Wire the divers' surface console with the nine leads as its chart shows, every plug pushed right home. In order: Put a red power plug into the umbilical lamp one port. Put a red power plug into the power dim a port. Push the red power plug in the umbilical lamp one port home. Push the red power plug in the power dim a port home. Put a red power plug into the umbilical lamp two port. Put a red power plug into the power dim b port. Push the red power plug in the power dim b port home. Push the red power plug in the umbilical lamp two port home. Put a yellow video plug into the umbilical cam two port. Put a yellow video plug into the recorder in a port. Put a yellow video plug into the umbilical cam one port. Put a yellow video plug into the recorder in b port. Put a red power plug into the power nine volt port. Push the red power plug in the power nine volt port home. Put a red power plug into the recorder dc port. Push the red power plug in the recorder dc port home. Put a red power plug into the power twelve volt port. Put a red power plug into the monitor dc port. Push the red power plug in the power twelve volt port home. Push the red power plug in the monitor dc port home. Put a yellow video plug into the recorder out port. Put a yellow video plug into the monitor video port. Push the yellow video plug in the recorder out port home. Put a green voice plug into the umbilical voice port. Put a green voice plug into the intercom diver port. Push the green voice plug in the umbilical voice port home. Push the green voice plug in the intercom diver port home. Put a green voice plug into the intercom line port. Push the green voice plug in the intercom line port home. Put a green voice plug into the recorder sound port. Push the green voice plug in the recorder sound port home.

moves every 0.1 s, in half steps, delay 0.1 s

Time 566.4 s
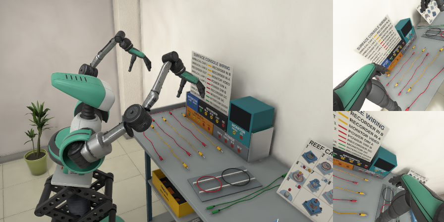C526 R529638584500600500599500513096t515488623i521606624m504606625r487607622l472604602e470638521 L460632669500600500401500487096t515512623i521394624m504394625r487393622l472396602e377642683

hold
Lm500502500
Li498500500m500519499r500511501l500502501
Li496500500m500544485r500542494l502524507
Li495500500m501554462r502563467l506554496
Lm502539457r503549448l507560468
Li498500500m502516471r502521458l505536455
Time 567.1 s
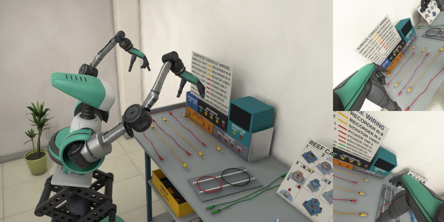C526 R529638584500600500599500513096t515488623i521606624m504606625r487607622l472604602e470638521 L460632669500600500401500487073t515512623i516396624m505453590r489458589l477452596e377642683

Ll501510466
Lm500501494l500499485
Lm500500495r500500498
Rm500498500 Lr500500498l500499497
Ri498500500m500481499r500489501l500498501 Lr500500498
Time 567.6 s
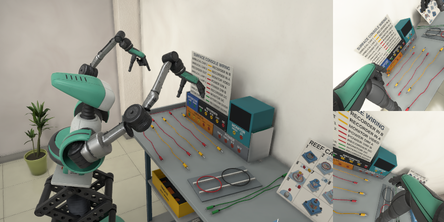C526 R529638584500600500599500513096t515488623i521606624m504606625r487607622l472604602e470638521 L460632669500600500401500487072t515512623i515394624m506456575r490461569l478461561e377642683

Ri496500500m500456485r500458494l502476507 Lr500500498
Ri495500500m502446462r502437467l506446496 Ll501500500
Rm502461457r503451448l507440468 Lr500499499
Ri498500500m502484471r502479458l505464455 Lr500499499
Rl501490466
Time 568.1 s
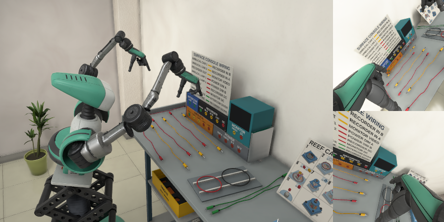C526 R529638584500600500599500513071t515488623i516604624m506544581r490539574l479538576e470638521 L460632669500600500401500487072t515512623i515394624m506456574r490460567l479461560e377642683

Rm500499494l500501485
Rm500500495r500500498
Rr500500498l500501497
R499502504504500501500r500500498
R499506513509500504500r500500498
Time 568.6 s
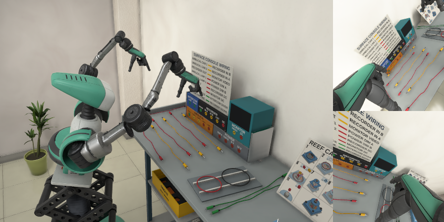C526 R529638585500600501599500513072t515488623i515606624m506544574r490539568l478539560e470639521 L460632669500600500401500487072t515512623i515394624m506456574r490460567l479461560e377642683

R500510523516502506500
R499514532523502508500r500501499l501500500e507508494
R497516540530502512500r500501499e506508490
R495518547538504516500e509512489
R491518555544508523500e511518488
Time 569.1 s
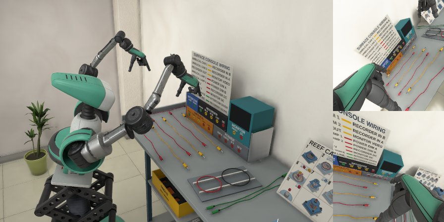C526 R528642595490597524599507512072t515488623i515606624m506544574r490540567l479539560e472641519 L460632669500600500401500487072t515512623i515394624m506456574r490460567l479461560e377642683

R486516560550510530500e513518488
R483510563554510537500e513524486
R481506564558514544500e515528485
R477498565563518553500e515530481
R476492561566520564500e517534481
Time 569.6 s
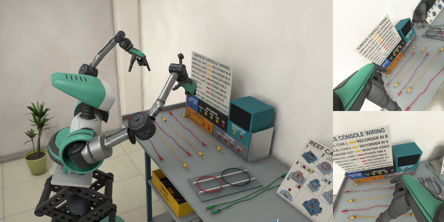C526 R522643614467565569593536511072t515488623i515606624m506544574r490540567l479539560e475648516 L460632669500600500401500487072t515512623i515394624m506456574r490460567l479461560e377642683

R478478556569522574500e515532479
R484470548568524587500e515538481
R492456538567526597500e514538482
R499450527568524608500e514536482
R511444516568522616500e514540484
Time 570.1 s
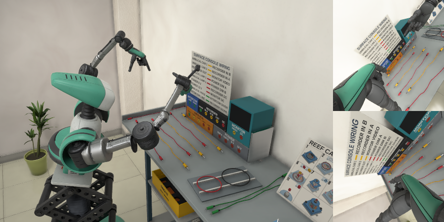C526 R518631627467482593545583532072t515488623i515606624m506544574r490540567l479539560e479657511 L460632669500600500401500487072t515512623i515394624m506456574r490460567l479461560e377642684

R524438506566518625500e508540483
R534438497567514633500e510536493
R542438486568510637500e506532490
R546450481569504641500
R548454478569496642500
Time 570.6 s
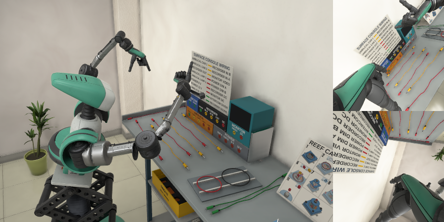C526 R531613624540433563458547578072t515488623i515606624m506544574r490540567l479539560e481665509 L460632669500600500401500487072t515512623i515394624m506456574r490460567l479461560e377641683

R548474478570490644500
R545490481569488642500
R537510485568488639500
R529532492565490633500e503522518
R519554503554496626500e501514518
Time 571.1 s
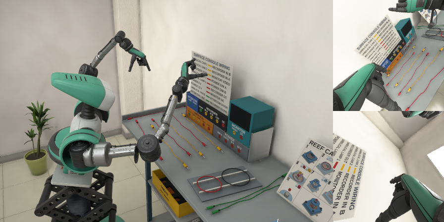C526 R544615619589496545464434566072t515488623i515606624m506544574r490540567l479539560e482671512 L460632669500600500401500487072t515512623i515394624m506456574r490460567l479461560e377642684

R513574511543504615500e500508521
R505598519526512601500e501502525
R500614521508518587500e499494525
R495628518490526574500e496486530
R491630507473530558500e494478531
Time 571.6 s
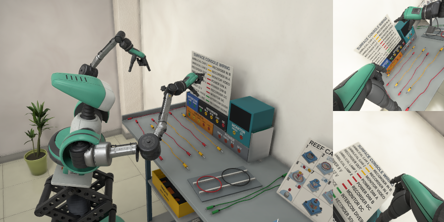C526 R545644623569561538540423550072t515488623i515606624m506544574r490540567l479539560e481670518 L460632669500600500401500487072t515512623i515394624m506456574r490460567l479461560e377642683

R489634491456532544500e494474529
R492626473447534534500e492474531
R492610458443534525500e491474534
R494590448441532519500e488472530
R491570440442530514500e486468531 L498498499
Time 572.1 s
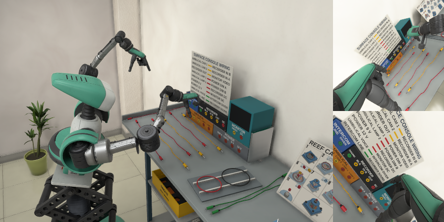C526 R542677614551585485574465557072t515488623i515606624m506544574r490540567l479539560e479664526 L460632669500600500401500487072t515512623i515394624m506456574r490460567l479461560e377642683

R490552436447528513500e487472529
R489536439455526511500e490482524
R491526444461522509500e491484519
R491516453466518505500e492486517
R493508460474516505500e494490514
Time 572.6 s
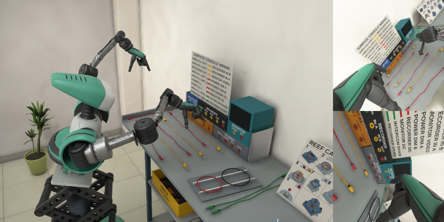C526 R539687597536574443588494548072t515488623i515606624m506544574r490540567l479539560e477659531 L460632669500600500401500487072t515512623i515394624m506456574r490460567l479461560e377642683

R492504471480512504500e495494512
R495500481488508501500e496492509
R497502490494504502500
hold
hold
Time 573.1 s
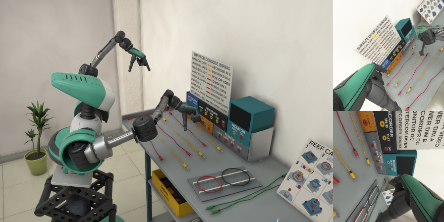C526 R538687592531568434591500542072t515488623i515606624m506544574r490540567l479539560e476657533 L460632669500600500401500487072t515512623i515394624m506456574r490460567l479461560e377642683

R500498500
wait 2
Rt500502501i500498501 L512516507506498500500t500498501i500502501
R498500499499502498500t500507502i500493502 L525534514515496502500t500493502i500507502
R497502497t500512501i500488501 L535550521520496505500t500488501i500512501
R497502497499502498500t500513500i500489500 L543560525524494506500t500487500i500511500
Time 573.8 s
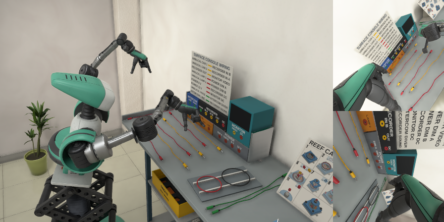C526 R538688592531568434591499542061t515494625i515597626m506544574r490540567l479539560e476657533 L464638672498600508401499484061t515506625i515403626m506456574r490460567l479461560e378642684

R498502494502504499500t500509500i500492499 L545566527526494505500t500491500i500508499
R498502494502504499500i500491500 L545566527528494503500i499509500
R496502495499504498500i499488500 L545566527528494503500t500496499i500512500
R497502497499504498500t500502498i500488500 L546566529528492504500t500491500i500512500
R497502497t500508499i500489500 L546566529528492504500t500490500i500511500
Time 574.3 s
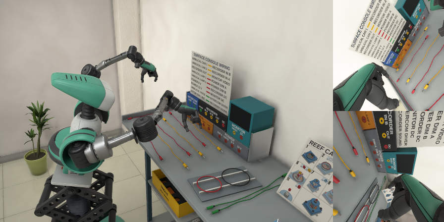C526 R537688591529568433592498538042t515504625i515579625m506544574r490540567l479539560e476658532 L476656680492594532402500478039t515493625i515421625m506456574r490460567l479461560e382642685

R496500495501502498500t500510500i500488500 L545566527528494503500t500490500i500512500
R496500495501504498500t500511500i500495500 L547566526526494503500t500491500i500506500
R496502495t500511500i500494500 L547566526526494503500t500491500i500506500
R497502497499504498500t500510500 L546566529528494503500t500490500
R497502497i500498500 L546568529528494504500t501495499i501508499r500500499
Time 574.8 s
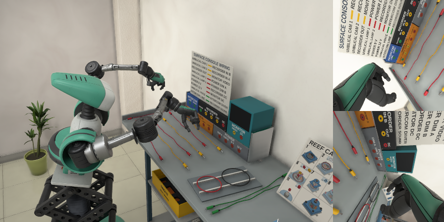C526 R536689590529568432593496536020t515521624i515568626m506544574r490540567l479539560e477658532 L488673688486583554404502473018t515478625i515433626m506456574r490460566l479461560e390637683

R497502497t501511498i502486497m500500499r500500498l500500499 L547568528526494505500t502480494i503522493m500500497r500500497l500500498
R497502497502502499500t500501500i500499500m500500501r500500499l500499500 L545566527526494503500t500499500i500501500m499500500r500500499l500501500
Rt500503499i500497499m500500501 L538554523523494502500t499502501i498492502m500500501r500500501l500500501
R498500499500502500500t499500501i498506501r500500501l500500501 L528540517517496501500i498488503l500500501
Ri499504500 L515522510508498500500
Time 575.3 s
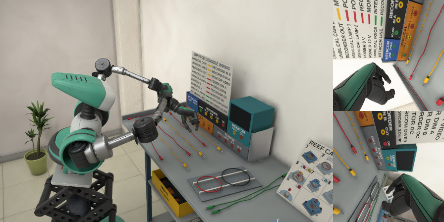C526 R536689589528568432594495534011t515527624i516563625m506544575r490540566l479539560e477658531 L498688695480569569405504468011t515472624i515436625m506456574r490460566l479461560e405632678

L505506503i500498500
Rm500500499
hold
hold
hold
B502501501
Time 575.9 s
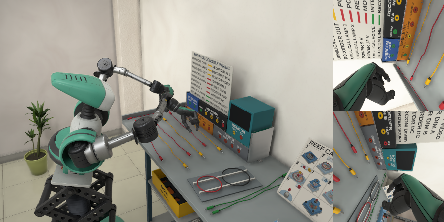C526 R536689589528568432594496534013t515527625i515566625m506544574r490540566l479539560e477658531 L499689696480568570405505468013t515473624i515434625m506456574r490460566l479461560e407632678

B507505504
R500500500 B515512508
L504504505500500500500 B523518511
B528522514
B532524516
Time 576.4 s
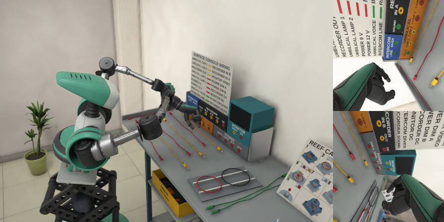C526 R542689601530568433593495537013t515527625i515566625m506544574r490540566l479539560e485658542 L502689707478568570406505465013t515473624i515434625m506456574r490460566l479461560e411632686

L500500500 B533525517
B532524516
B528521515
B523518512
B516513509
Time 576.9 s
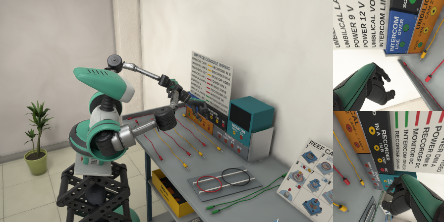C526 R554690625533568435591496542013t515527625i515566625m506544574r490540566l479539560e500658562 L508690728474568568408505460013t515473624i515434625m506456574r490460566l479461560e418632702

B508507505
hold
R496496493501500498500
hold
hold
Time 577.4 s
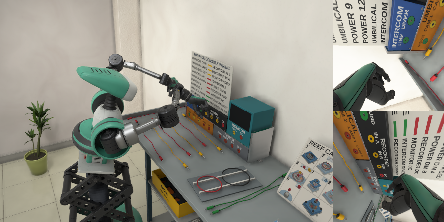C526 R555689627535568435590495543013t515528625i515566625m506544574r490540566l479539560e502658565 L508689730474568568409505459013t515473624i515434625m506456574r490460566l479461560e418632704

hold
hold
hold
R499502498 L498500499
R499520498 L499520498
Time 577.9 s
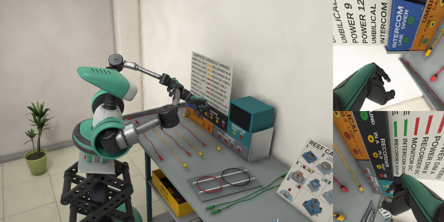C526 R555690628535568435590495543013t515528625i515566625m506544574r490540566l479539560e502658565 L508689731473568568409505459013t515473624i515434625m506456574r490460566l479461560e418632704

R499540498 L500542500
R501554498 L500558500
R503560497 L500562500
R501564498 L500564500
R501564498 L499564498
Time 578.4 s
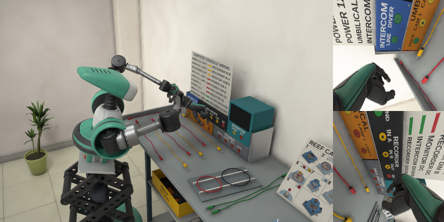C526 R556704627535568435590495543013t515528625i515566625m506544574r490540566l479539560e504665564 L508704731473568568409505459013t515473624i515434625m506456574r490460566l479461560e423635706

R501564498e504524501 L499566498
R501562498 L499564498
R499556498 L500558500
R499546498 L500546500
R499526498 L499526498
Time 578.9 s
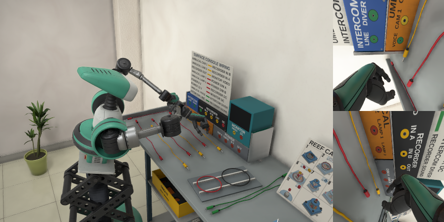C526 R556719627534568435590495543013t515528625i515566625m506544574r490540566l479539560e505672564 L508720731473568568409505459013t515473624i515434625m506456574r490460566l479461560e429640707

L499508498
hold
hold
R500516500t500502500i500499501 L498516501t500498500i500502500
R500536500500502500500t500506499i500497500r500500499l500500499 L499534502t501493498i501507498m500500499r500500499l500500499e520508498
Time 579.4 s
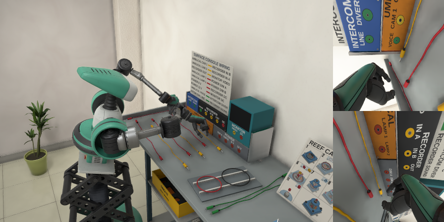C526 R556721627535568435590495543012t515528625i515566625m506544574r490540566l479539560e505673564 L508722731473568568409505459012t515473624i515434625m506456574r490460566l479461560e430641708

R499550502t501515496i502487497m500500498r500500497l500500498 L499550502500498500500t500498500i500501500m499500500r500500499l501500500
R499552502500502500500t500499500i500499500m500500501r500501500l501500500e498544507 L499552502t501493498i501507498m500500499l500500499
R498548501m500500501r500500501e499554502 L498548501500498500500t501486496i502514496m500500497r500500497l500500498
R498540501l500500501e498548499 L500538500t499503501i499497501m500500501r500500501l500500501
R500528500e498534499 L499526498l500500501
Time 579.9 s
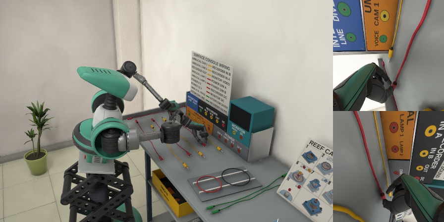C526 R556734627533568435591495541009t515530624i515564625m506544574r490540566l479539560e505684566 L508734731472568568410505458000t515462622i517445623m506456572r490460564l478461558e437645708

R498520499e498524499 L498524499t500511503i498489503m500500502
R500512500e499514498 Lt501505501
Rt503499501 Lt503504501i500498500
Rt504498501 Lt504504501i500498500
Rt505498501 Li500498500
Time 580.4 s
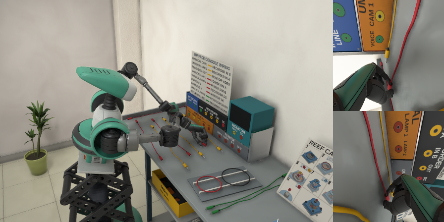C526 R555735627534568435591494541009t512530624i515564626m506544574r490540566l478539560e504687566 L508736731473568568409506458008t512470624i515436625m506456575r490460566l478461560e438646707

Lt505504501
Rt506498501 Lt506505502
R500508500t507498500 L499506502i500497501
R502506499t505503500i501496500 L499504502t505500501i500501500
Rt504505500i501494500 Lt503496500i500504500
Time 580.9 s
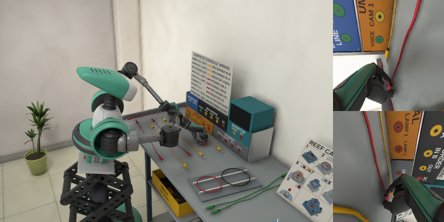C526 R556735627534568435591494541009t512530624i515564626m506544574r490540566l478539560e504687566 L508736731472568568409505458009t512470624i515435626m506456575r490460566l478461560e438646707

Rt503505500i501494500 Lt503495500i500505500
R499506498t503505500i501493499 Lt503495500i501505500
Rt502505500i501491499 Lt503495500i501506500
Ri501491499 Lt503495500i501507500
Rt502501500i501494499 Lt502497500i501508499
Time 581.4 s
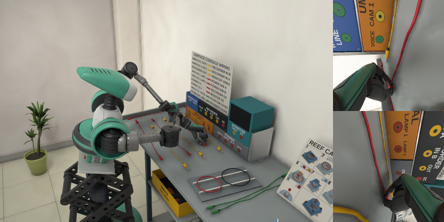C526 R556735627534568435591494541002t513535625i515560627m506544574r490540566l478539560e504687566 L508735731473568568409506458002t513465625i515439627m506456574r490460566l478461560e438646708

Rt503507498i502490497m500500499r500500499l501500499 Lt502494498i501508497m500500499r500500499
Rt503514495i503483493m500500497r500500497l501500497 Lt503488496i502514495m500500497r500500497l501500498
Rt504518494i504479492 Lt504482493i504519492
Rt503516494m500500497r500500497l501500497 Lm500500497r500500497l501499497
Rt503516494m500500497r500500497 Lt503483494i503520492m500500497r500500497
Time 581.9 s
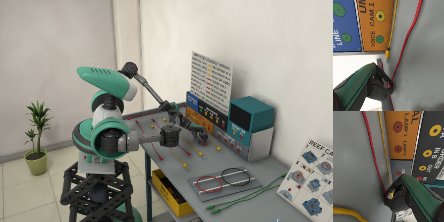C526 R556735627534568435591494541000t514537624i516560626m506544571r490540563l479539557e504687566 L508735731473568568409506458000t514463624i517440626m506456571r490460563l479461557e438646708

Ri503479492m500500497r500500497l501500498 Lm500500497r500500497l501500498
Rm500500497r500500497l500500498 Lm500500497r500500497l500500498
hold
R498506501t503516494m500500497r500501497l500500498 L498502501t503483494i504521492m500500497r500499497l500500498
R497498503i504478491m500500497l500501498 L501492496
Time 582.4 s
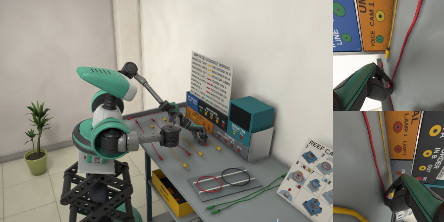C526 R556735627534568435591494541000t514537624i515560626m506544567r490540559l479539554e504687566 L508735731473568568409506458000t513463624i516441626m506456567r490460559l479460554e438646708

R496486507e499502502 L502476491t503482494m500500497r500499498l500499498
R494468510t503517494i504478491m500500497r499501499l500501499e497502505 L505450488500504500500t503485495i502518493m500500497r500499498l500499498
R493452510500496500500t502513496i503484494l500501499 L504430486500510500500t503489497i501512496
R492442508500488500500t502508498i502489497m500501498r500501499 L501418487501522502500t503491498i500510497m500499498r499499499l500499499
R493440504501478502500r500501499l500501499 L498416486501532502500t503490497r499498499
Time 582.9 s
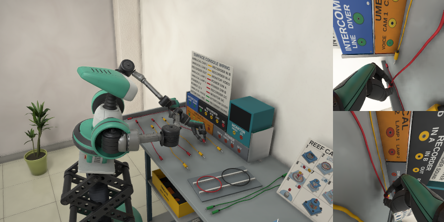C526 R554726630536568436589495545001t514535624i516558626m507545563r490541557l478541551e505685565 L509722728478568570406505466001t513465625i516441626m506456563r490458556l478459551e429641708

R496444499499472502500r500502499 L506424476501536502500i501510497
R500446492498470501500t501510497 L514436461501538502500e445480497
R503448487500470500500 L522448444501538502500e466480491
R503448482501470502500t501511497 L528454432501538502500e480482489
R502450477499470502500t501510497 L531458427501538502500e490484488
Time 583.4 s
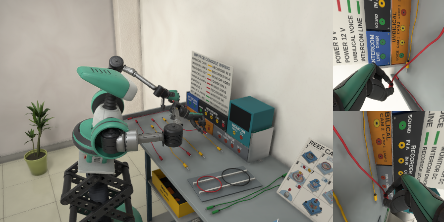C526 R555711628551568448574496567002t514535624i516558626m507545563r490543556l478542551e509678552 L514706716502568574400504500002t514465625i516441626m506455562r490457556l478458551e416636707

R503452472499470502500t502510497 L531460427500536500500
R506452469501470502500 L531460427500536500500t500490497
R507452467500470500500 L531460427501538502500t501489496i502511496
R507454465498470501500 L533458426501538502500
R505454465498470501500e492482427 L534458428500538500500t501487496i502513496
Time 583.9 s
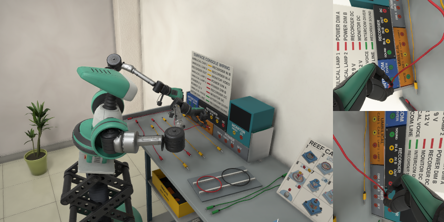C526 R556698621564568463552497585002t514535624i516558626m507545563r490543556l478542551e509673533 L524695697526567570406502533002t514465624i516442626m506455562r490457556l478458551e416631703

R507454465499470502500e489482432 L532460429498538501500t501485495i502514495e505496496
R507452465499470502500e486486435 L532460429499538502500t501483495i502516494e509502502
R507452467499470502500t502512497i502488496 L532460429501538502500t502482494i503518493
R507454467500470500500t502510497i501490496 L534460428500538500500t503480493i504520492e518500497
R507454465500470500500t502512497i501488496 L534458428500538500500e523504500
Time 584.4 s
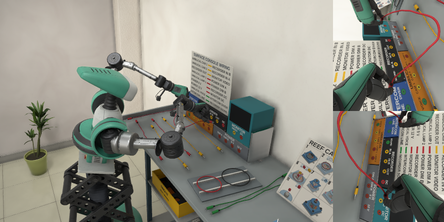C526 R558686612571567482527498596002t514535625i516558626m507545563r490543556l478542551e505670517 L533684677547567557423501563001t513464624i518442626m506455562r490457556l478458551e419630702

R507454465499470502500t502511497i501489496 L532460431499538502500e526500497
R507452467499470502500t502510497i502490497 L532460431501538502500t505481493i499519492e531496491
R509452466500468500500i502488496 L534460430500538500500
R509454466500468500500t502512496i502487496 L534460430500538500500t509482494
R509454466499470502500t502514495i502485495 L534458430500540500500
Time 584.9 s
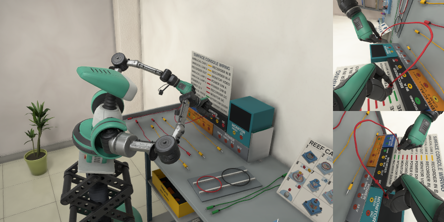C526 R560673604574567502499499600002t514535625i516558626m507545563r490543556l478542551e500669506 L543673657563568538448500586000t510464624i516442626m506455562r490457556l478458551e428630700

R509454466499470502500t503516495i503483494 L534460430501540502500
R508456469498472501500t502518494i503481493 L533462434501538502500
R505466474500476500500t503519493i504480492 L528468444500532500500
R503474482500482500500t502517494i503483493 L522474459499524498500t501479492i503518493
R502486491t502511497i500488496 L510486478
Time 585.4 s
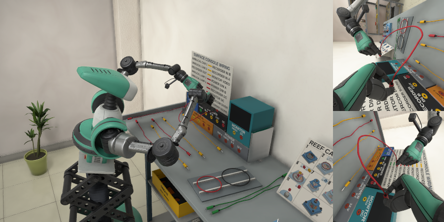C526 R562663597571568518476499597000t512536624i519558626m507545563r490543556l478542551e499669503 L551664641571568518476500597001t516465625i516443626m506455562r490457556l478458551e442636699

Rt504509498i498490497 L502494493
Ri501490497 Lt501485495i502513495
Rt504510497 Lt501490497i502508497
Rt502510497
Lt500490497i501509497 B500499502
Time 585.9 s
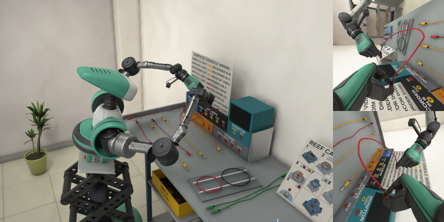C526 R562663597571568518475500597002t514535625i516558626m507545563r490543556l478542551e499669503 L552663640571568517477500597001t515464625i516441626m506455562r490457556l478458551e442636698

Li501510497 B501496513
B501490531
B502484548
B503481559
B504480562
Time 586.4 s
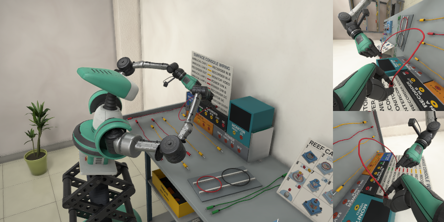C526 R562663611568568527463500593002t514535625i516558626m507545563r490543556l478542551e511669510 L546663653569568526465500594001t515464625i516441626m506455562r490457556l478458551e431636697

B503481557
B502485545
B501491528
hold
hold
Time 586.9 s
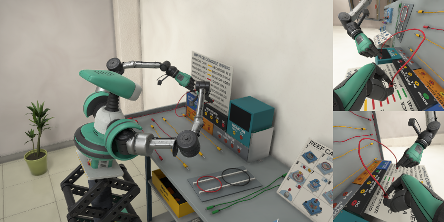C526 R560663626564568536451500587002t514535625i516558626m507545563r490543556l478542551e524669519 L539663665565568535453500588001t515464625i516441626m506455562r490457556l478458551e418636693

hold
L500500500
hold
hold
Lt499490497
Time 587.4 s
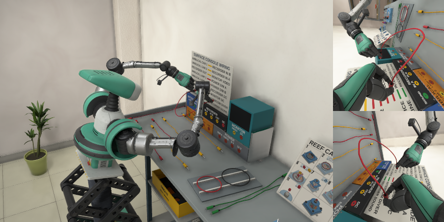C526 R560663626564568536451500587002t514535625i516558626m507545563r490543556l478542551e524669519 L539663665565568535453500588001t515464625i516441626m506455562r490457556l478458551e418636693

hold
hold
hold
R500502500 L500502500
R501514502e510534512 L502514501e504518507
